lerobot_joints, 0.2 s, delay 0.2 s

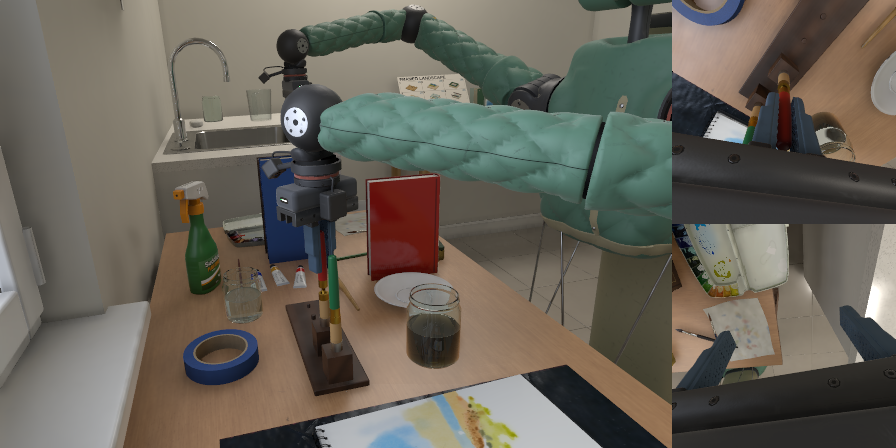R joints -17 117 18 107 115 -81 23, 659 -555 268, 0 0 -100, 0 -100 0, 110. L joints 91 37 -85 90 -89 96 160, 860 160 158, 0 0 -100, -96 -30 0, 13. Torso joints 494. Base. Camera 1076 780 439, -34 -88 -32, -93 38 -4
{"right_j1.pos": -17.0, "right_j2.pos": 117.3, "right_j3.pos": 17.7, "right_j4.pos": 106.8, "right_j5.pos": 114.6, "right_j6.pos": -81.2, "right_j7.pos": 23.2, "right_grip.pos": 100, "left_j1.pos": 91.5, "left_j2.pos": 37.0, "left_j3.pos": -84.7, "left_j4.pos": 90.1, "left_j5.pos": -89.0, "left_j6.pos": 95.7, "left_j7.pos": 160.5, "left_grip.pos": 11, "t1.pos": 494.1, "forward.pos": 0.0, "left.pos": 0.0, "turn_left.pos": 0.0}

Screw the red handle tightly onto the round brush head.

{"right_j1.pos": -17.0, "right_j2.pos": 117.3, "right_j3.pos": 17.7, "right_j4.pos": 106.8, "right_j5.pos": 114.6, "right_j6.pos": -81.2, "right_j7.pos": 23.2, "right_grip.pos": 100, "left_j1.pos": 90.9, "left_j2.pos": 37.1, "left_j3.pos": -84.9, "left_j4.pos": 90.3, "left_j5.pos": -89.4, "left_j6.pos": 95.1, "left_j7.pos": 160.5, "left_grip.pos": 0, "t1.pos": 494.1, "forward.pos": 0.0, "left.pos": 0.0, "turn_left.pos": 0.0}
